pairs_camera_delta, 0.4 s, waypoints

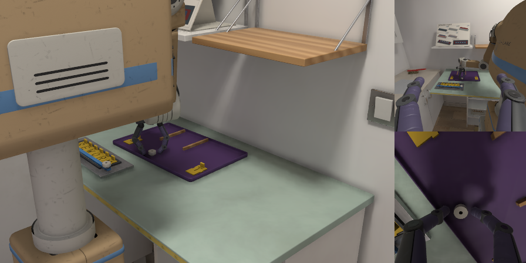R -148 60 1454, 1 93 37, 98 -8 18, 37, tips 0 -27 146, 0 26 147. L -618 -145 834, 67 -21 71, 75 23 -63, 126, tips 0 75 146, 0 -74 147. Base. Camera 614, -1 -93 -37

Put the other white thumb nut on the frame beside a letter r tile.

R: position x=+0 y=+1 z=+0 rotation rx=+0.1 ry=+0.0 rz=+0.0 grip=-8 thumb thumb_x=+0 thumb_y=+3 thumb_z=+0 index index_x=+0 index_y=-2 index_z=+0 | L: position x=+0 y=+0 z=+0 | base forward=+0 left=+0 turn_left=+0.0
